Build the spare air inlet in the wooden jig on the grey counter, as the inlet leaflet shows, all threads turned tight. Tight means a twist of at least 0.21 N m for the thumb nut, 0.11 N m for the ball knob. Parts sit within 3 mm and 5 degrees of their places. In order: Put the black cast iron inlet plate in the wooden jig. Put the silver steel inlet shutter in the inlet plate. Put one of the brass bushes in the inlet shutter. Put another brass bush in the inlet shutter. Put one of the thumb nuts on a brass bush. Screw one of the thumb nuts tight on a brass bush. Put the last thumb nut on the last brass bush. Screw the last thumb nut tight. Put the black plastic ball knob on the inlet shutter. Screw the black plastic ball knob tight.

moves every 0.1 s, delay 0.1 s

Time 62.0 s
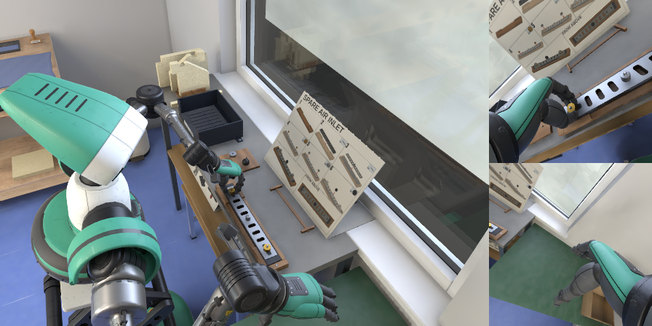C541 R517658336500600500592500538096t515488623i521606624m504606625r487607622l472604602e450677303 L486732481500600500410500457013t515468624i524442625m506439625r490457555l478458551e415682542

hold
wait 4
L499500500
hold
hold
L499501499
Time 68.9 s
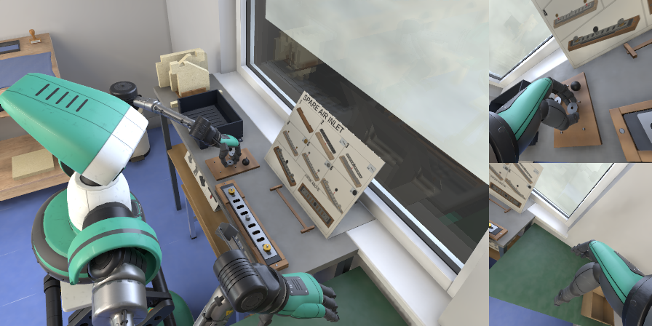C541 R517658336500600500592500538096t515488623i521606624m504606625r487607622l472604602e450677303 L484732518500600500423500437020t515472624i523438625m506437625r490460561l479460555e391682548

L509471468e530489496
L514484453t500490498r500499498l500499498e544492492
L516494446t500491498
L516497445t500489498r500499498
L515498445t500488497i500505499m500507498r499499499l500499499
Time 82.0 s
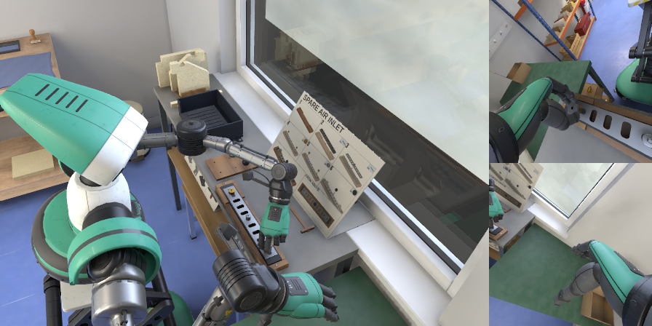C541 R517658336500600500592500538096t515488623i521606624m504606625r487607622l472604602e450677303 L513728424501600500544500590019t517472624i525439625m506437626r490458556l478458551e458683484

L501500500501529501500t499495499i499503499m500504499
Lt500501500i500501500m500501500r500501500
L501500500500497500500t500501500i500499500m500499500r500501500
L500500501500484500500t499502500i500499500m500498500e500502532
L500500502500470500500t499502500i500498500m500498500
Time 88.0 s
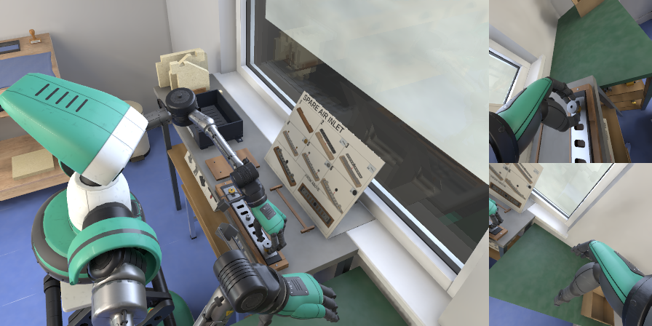C541 R517658336500600500592500538096t515488623i521606624m504606625r487607622l472604602e450677303 L513728424500600501423499564032t515477624i524430625m506430626r490460564l478461557e448667510

L501499499499445499500l500500502
L501499499500444499500
L501499499500443500500e516505457
L500499499500443500500t500496500i500504500m500504500e516523455
L500500499500443500500t500495500i500505500m500506500l501500500
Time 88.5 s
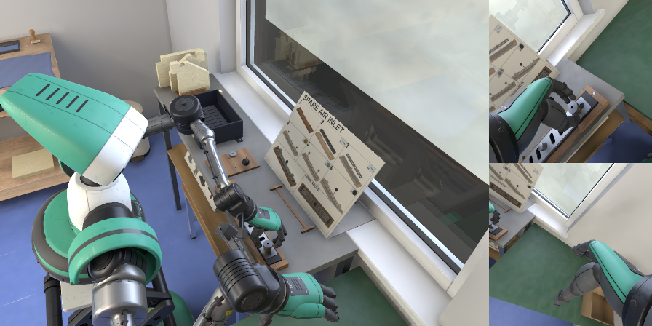C541 R517658336500600500592500538096t515488623i521606624m504606625r487607622l472604602e450677303 L513728424501600499405500467032t515477624i524430625m506430626r490460566l478461559e456670492

L499501500501448501500t500495500i500505500
L499500500501467501500t500498500i500506500m500506500
Lt500501500i500505500m500501500
L498500500i500506500m500501499
Lt501495499i499502499m500504498
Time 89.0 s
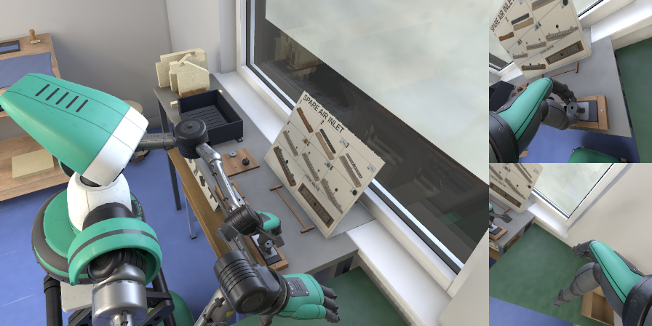C541 R517658335500600500592500538096t515488623i521606624m504606625r487607622l472604602e450677303 L514728424501600500439500421023t515474625i524437626m506435626r490460566l479461559e458675479

Lt501489498i499504498m500506498r500499498l500500498
L499500499500513500500t501485496i498506497m500508497r500500497
L499500500500533500500t501487497i499507498l501500497
L499500500500549501500t501490497r500500497e493504545
L499499501501557501500r500500497l501500498
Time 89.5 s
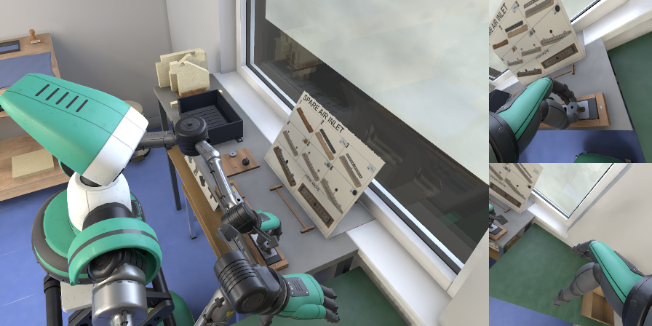C541 R517658335500600500592500538096t515488623i521606624m504606625r487607622l472604602e450677303 L513728424501600500419500441020t516471624i524437625m506436625r491460563l479461557e457674489

L499500500500560500500t500489497l500500498
L499500500500561500500t499489497r499500497l500500498
L499499500500558500500l500500498
L499500501500555500500r500499497l500499498e487508527
L500500501499553500500
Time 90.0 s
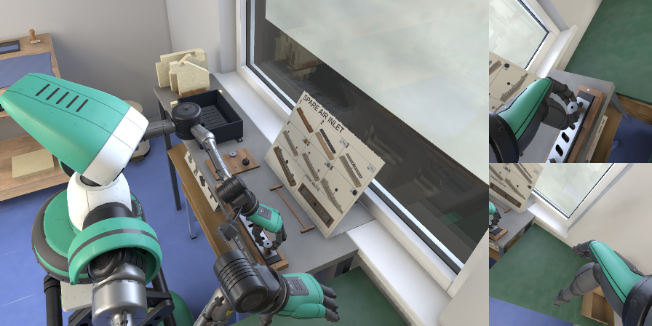C541 R517658336500600500592500538096t515488623i521606624m504606625r487607622l472604602e450677303 L513728424500600501407500536019t516471624i524437626m506436625r490460559l479460554e450678509

L500500501499552500500
L500500501500551501500t499489497r499499499l500499499
L500500501500552501500
L500500501500554501500e512514473
L501500501500556501500t498489497r500499499l500499499
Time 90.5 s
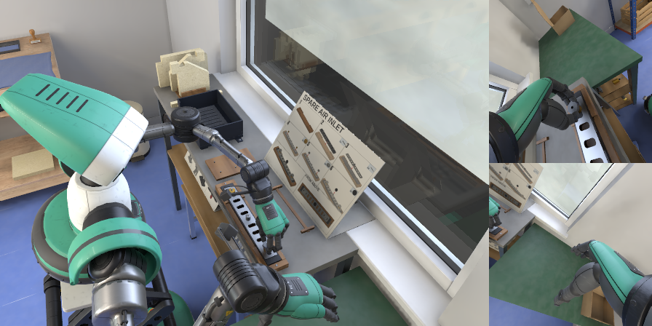C541 R517658336500600500592500538096t515488623i521606624m504606625r487607622l472604602e450677303 L513728424501600501461499592019t516471624i524437626m506436625r490459557l478459552e450685509

L500500501500558501500e519494449
L500501500500555501500e518484442
L500500500500548501500
L501500500501542500500t499490497i499505498r500499500
L500500500501529501500t500495499i499502499m500503499
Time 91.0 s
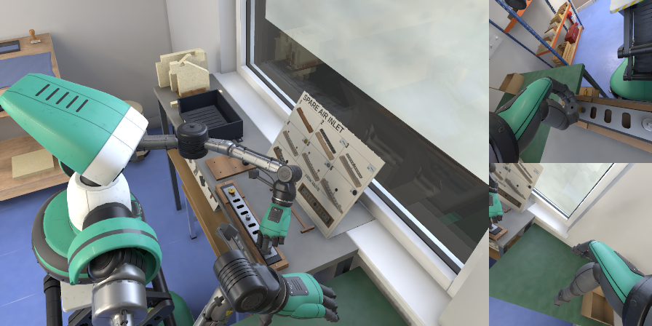C541 R517658336500600500592500538096t515488623i521606624m504606625r487607622l472604602e450677303 L513728424501600500550500586019t515471624i524438625m506436625r490458556l478458551e458682485

Lt499500500i500499500m500499500r500501500
L500500500501495500500t500501500r500501500
L500500501500482500500t499501500i500498500m500498500
L500500501500468500500t499502500i500498500m500497500e495505555
L499500501500455500500t500503500i500496500m500496500
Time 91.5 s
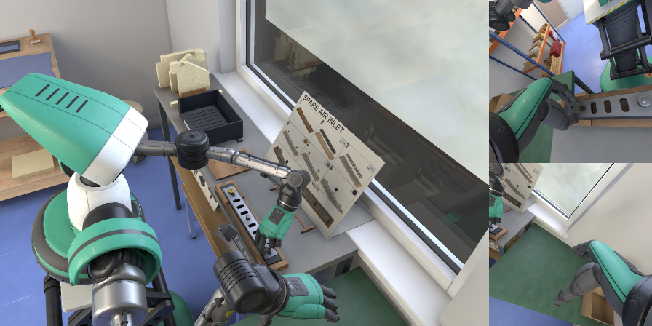C541 R517658336500600500592500538096t515488623i521606624m504606625r487607622l472604602e450677303 L513728424500600500563499578023t515473624i524436626m507434625r490458556l478458551e458682477

L499499501499446499500t500504500i500494500m500496500r500500503l500502503e484499569
L499499500498443499500t500502500i499495500r500501503l500501503
L499498500498445499500i499498500r500501507l501502506e482482546
L498499499498448500500l500500503
L499499499498451500500l500500503
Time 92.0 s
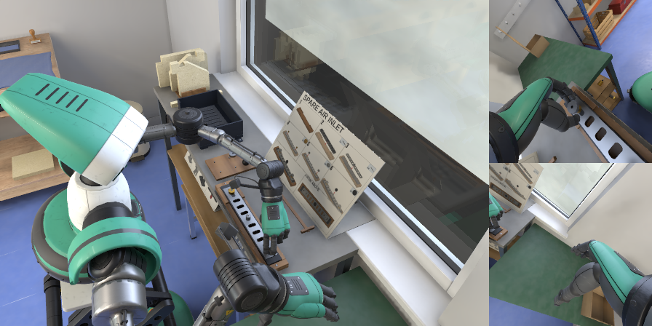C541 R517658336500600500592500538096t515488623i521606624m504606625r487607622l472604602e450677303 L513729424500600501482499598032t515477624i524429626m507430625r490459560l478460555e452679505

L499499499499453499500r500500502l500500502
L499499499499454499500r500500502e497476500
L499499499499452500500r500500502e502495495
L500500499499449500500l500500501
L501499499500446499500
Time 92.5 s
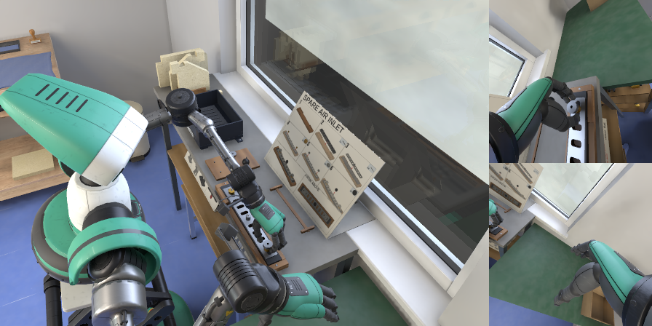C541 R517658336500600500592500538096t515488623i521606624m504606625r487607622l472604602e450677303 L513729424500600500416500554032t515477624i523430625m507429625r490460565l478460558e449668510

L501499499500444499500l501501501
L501500499500443500500
L501499499500443500500t500498500i500502500m500502500e516519456
L500499500500444500500t500495500i500505500m500505500
L499501500500445501500i500505500m500505500
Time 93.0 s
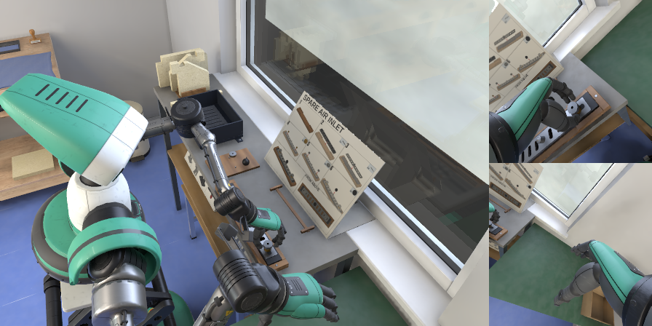C541 R517658335500600500592500538096t515488623i521606624m504606625r487607622l472604602e450677303 L513728424501600499411500455030t515476624i523431626m507430625r490460566l479461559e457672489

L498500500501460501500t500495500i500505500m500505500
Lt500501500i500505500m500505500
Li500506500m500501500
Lt500496499i500502499m500503498
Lt501490497i499503498m499505497r500500498l500500498
